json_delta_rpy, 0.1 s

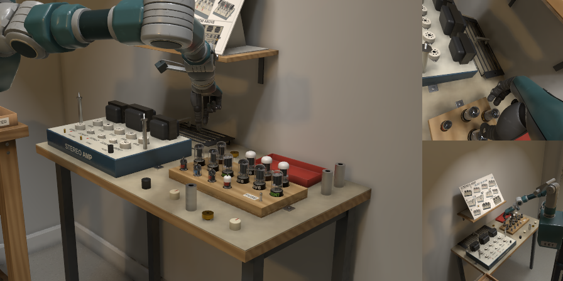R 424 -399 953, 0 -1 -100, 96 27 -1, 40, tips 15 20 124, 24 75 125, 6 75 125, -10 40 66, -21 39 60. Base. Camera -872 -987 1361, 87 38 -31, 40 -92 1

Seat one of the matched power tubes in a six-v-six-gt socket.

{"arm": {"position": {"x": 2.6, "y": 1.1, "z": -11.4}, "rotation": {"roll": 0.1, "pitch": 0.0, "yaw": 0.1}}}
